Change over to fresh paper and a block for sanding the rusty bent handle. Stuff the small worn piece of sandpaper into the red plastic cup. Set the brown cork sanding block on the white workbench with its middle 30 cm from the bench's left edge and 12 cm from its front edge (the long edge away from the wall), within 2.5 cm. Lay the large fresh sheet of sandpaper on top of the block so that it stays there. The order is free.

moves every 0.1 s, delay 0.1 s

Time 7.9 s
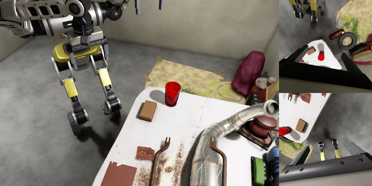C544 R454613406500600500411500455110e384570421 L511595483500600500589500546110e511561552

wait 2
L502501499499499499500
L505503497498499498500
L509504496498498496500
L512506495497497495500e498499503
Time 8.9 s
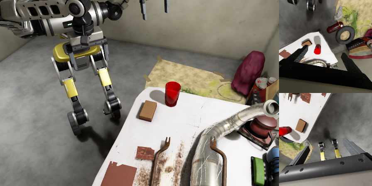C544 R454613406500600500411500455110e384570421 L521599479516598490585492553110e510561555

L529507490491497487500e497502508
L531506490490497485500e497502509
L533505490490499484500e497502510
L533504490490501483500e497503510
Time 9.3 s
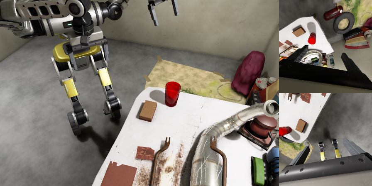C544 R454612406500600500411500455110e384570421 L534602474536590477580482557110e509562558

L533503490489502483500e497504511
L531501490488504483500e497505513
L529499491488506482500e497506513
L526499490488508483500e499509514
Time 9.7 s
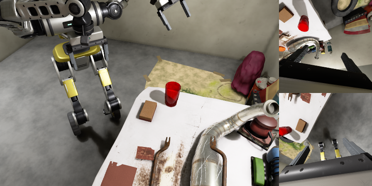C544 R454613406500600500411500455110e384570421 L548603470556573461577471557110e508564563

L522501490488509485500e501512514
L518503490488509487500e504516514
L515505490487510489500e507521514
L513509489486510492500e511527513
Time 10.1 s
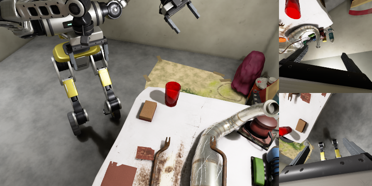C544 R454613406500600500411500455110e384570421 L557604465562552441579466552110e510571569

L512515487485509496500
L510520483484509499500
L506526477484509502500
L499530470486510503500
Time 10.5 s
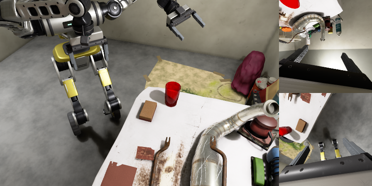C544 R454613406500600500411500455110e384570421 L561613458553534422585476547110e518588571

L489532463487512503500
L478532457489515502500
L468529452491518500500
L461524449492520495500
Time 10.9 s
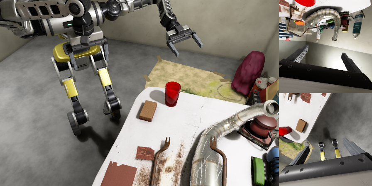C544 R454613406500600500411500455110e384570421 L552627439532521408594486530110e528608562

L456517449493521489500e515536463
L454512451495522483500e511527461
L454506454495522476500e509518459
L456507458496521471500
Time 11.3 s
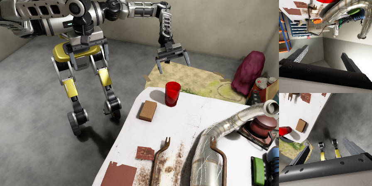C544 R454613406500600500411500455110e384570421 L532632418504509400593464500110e533621544

L458506462496521468500
L461507465496520465500
L463510468497518463500
L465512470497517462500e498502462
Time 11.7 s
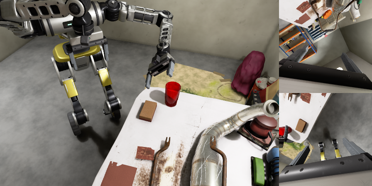C544 R454613406500600500411500455110e384570421 L514636402477509403559422479110e534625526

L468515472498517462500e496502464
L473519474499516462500e494501464
L477520476499515462500e493498466
L480521477499514462500e492495467
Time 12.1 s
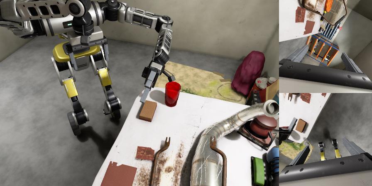C544 R454612406500600500411500455110e384570421 L501644390463524410501403474110e532626511

L485519478500513463500e491492467
L490518480501511465500e491489471
L494517481501510466500e490489473
L498514482501510467500e489491475
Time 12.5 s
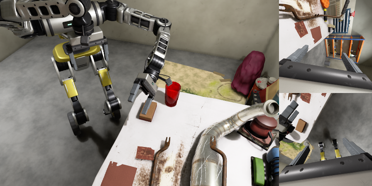C544 R454613406500600500411500455110e384570421 L496652381465544417446419479110e527622497

L502511483501509468500e489491478
L504508485501507470500e489489478
L506505486501506473500e489491480
L508501486501505475500e489491482
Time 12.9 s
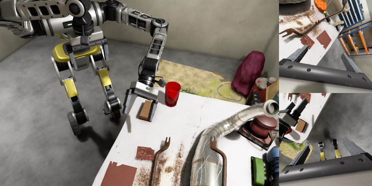C544 R454612406500600500411500455110e384570421 L498655374479559422413452487110e522618488

L508500487501504477500e490490486
L508498489501503479500e491491488
L508497491501502482500e492493490
L507496492501502485500e492496490
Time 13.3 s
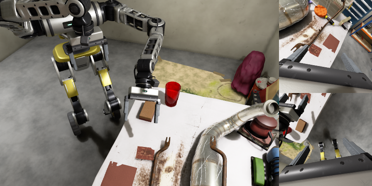C544 R454613406500600500411500455110e384570421 L501655369495564423402482491110e518614482

L506495493500502487500
L505496495500501489500
L504497496500500492500
L502498497500500496500
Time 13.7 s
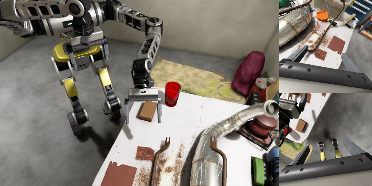C544 R454613406500600500411500455110e384569421 L503653366504564423400499493110e516613479

hold
L500500500
hold
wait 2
R500502500e500504501 L500503500e500503500
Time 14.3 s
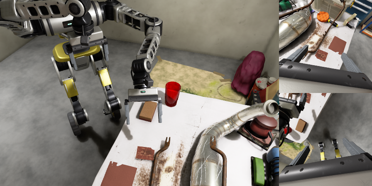C544 R454613406500600500411500455110e384569421 L504653366505564423400500493110e516613479

R500509500e500510501 L500509500e500509500
R500517500e500517500 L500517500e500517500
R500523500e500521499 L500523500e500521500
R500527500e499523498 L500527500e500524500
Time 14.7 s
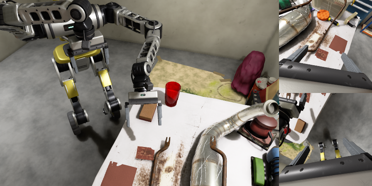C544 R454619406500600500411500454110e384576421 L504660366505564423400500493110e516619479

R500524500e500522499 L500523500e500522500
R500521500e500521500 L500521500e500521500
R500520500e500521500 L500520500e500521500
R500519500e500520500 L500520500e500520500
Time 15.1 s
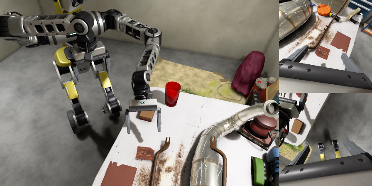C544 R454630406500600500411500455110e384586420 L504670366505564423400500493110e516629479

R500514500e501518502 L500514500e500517500
R500506500e501510502 L500506500e500509500
Le500501500
hold
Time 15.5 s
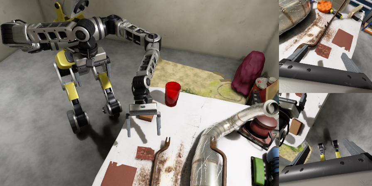C544 R454633406500600500411500455110e384590421 L504673366505564423400499493110e516633479

hold
hold
L500510495500500499460
L501519489500500499460
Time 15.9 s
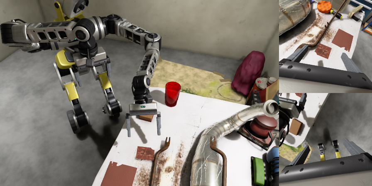C544 R454633406500600500411500455110e384590421 L504675365505564423400500493096e515634478

L501525486501500500460
L502525486500500500482
L501523488
L501520492
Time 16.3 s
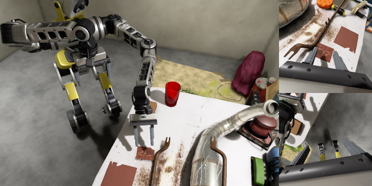C544 R454633406500600500411500455110e384590421 L504686360505564424400500493052e509640473

L501515495
L500512497
L500506498
hold
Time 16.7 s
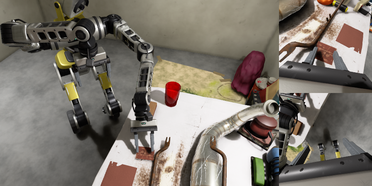C544 R454633406500600500411500455110e384590421 L504691358505564424400500493052e506643471

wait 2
L501503500
L501506500
L500507500
L500508500
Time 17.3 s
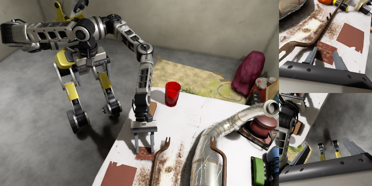C544 R454633406500600500411500455110e384590421 L505692358505564423400500493052e505643471

L500510500
L500511501
L500512501
L500512501502500500493
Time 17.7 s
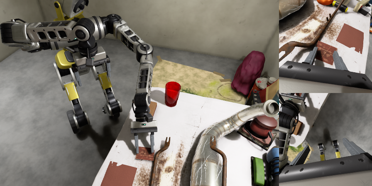C544 R454633406500600500411500455110e384590421 L505692358505563422400500493052e505644471

L500513501
hold
hold
L500514501503499500490
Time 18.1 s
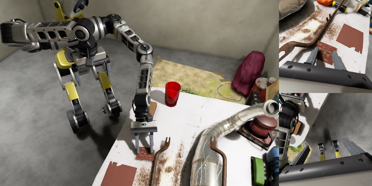C544 R453633406500600500411500455110e384590421 L505692357505562422400500493046e505644471

hold
L500514502503500500491
hold
L500514502503500500492
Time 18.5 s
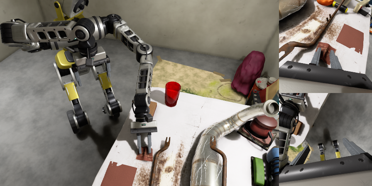C544 R453633406500600500411500455110e384590421 L505692357505562422400500493029e505644471

hold
L500515503503500500490
hold
hold
